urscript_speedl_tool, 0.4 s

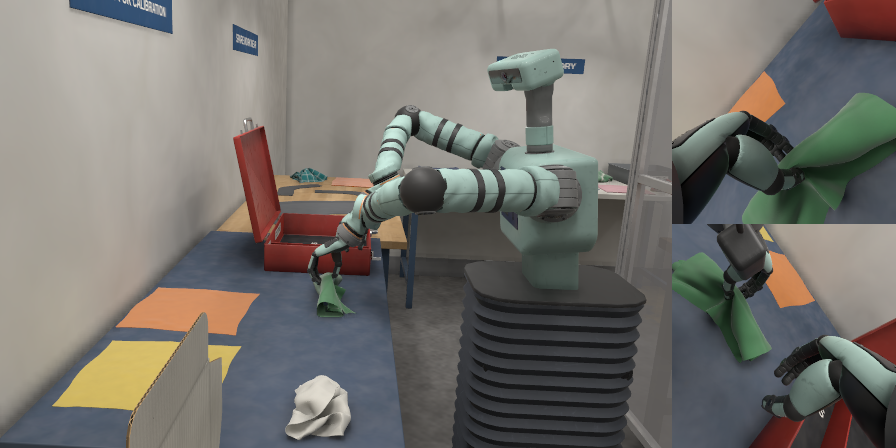R 61 428 1570, 8 100 1, -97 8 -21, 24, tips 13 21 104, 18 58 105, 3 58 105. L -9 472 1419, 0 100 0, 100 0 -2, 17, tips 13 -24 104, 18 -54 105, 4 -55 105. Base. Camera 528, 1 23 97, 100 -4 0

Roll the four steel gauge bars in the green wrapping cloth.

speedl(in_tool([0.000, 0.001, 0.001, 0.00, 0.00, 0.00]), a=5) # right
rq_move(178) # right
set_thumb([0.000, 0.000, 0.000]) # right
set_index([0.000, 0.000, 0.000]) # right
set_middle([0.000, 0.000, 0.000]) # right
speedl(in_tool([0.000, -0.028, -0.030, 0.00, 0.00, 0.02]), a=5) # left
rq_move(195) # left
set_thumb([0.000, 0.000, 0.000]) # left
set_index([0.000, -0.004, 0.000]) # left
set_middle([0.000, 0.000, -0.001]) # left
set_base([0.000, 0.000, 0.000])
